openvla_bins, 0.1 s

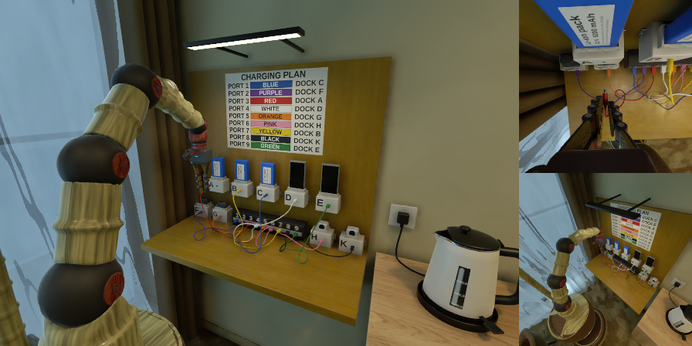R -241 67 1111, 4 95 32, 89 11 -44, 9. Base. Camera 552, 0 -97 -26

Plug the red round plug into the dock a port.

132 127 135 128 128 128 0 128 128 128
